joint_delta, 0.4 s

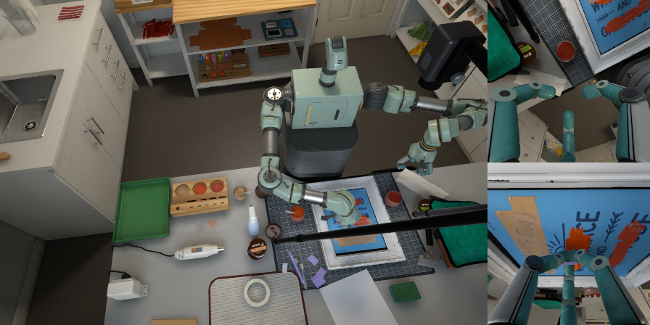R joints 81 10 -90 86 -116 81 76, 492 94 44, -3 35 -94, -91 38 17, 1, tips 0 -8 146, 6 1 146, -10 6 147. L joints 101 71 -76 132 -120 133 -70, 331 328 220, 0 0 -100, 10 -100 0, 44, tips 0 30 133, 26 -15 133, -26 -15 133. Torso joints 264. Base. Camera 950 -288 1280, -53 -5 -84, 0 100 -7

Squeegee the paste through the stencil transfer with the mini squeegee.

R502605498559519503450507t500515491i481491486m523487485 L500500500500500500499501t500500500i500500500m500500500 B500500500
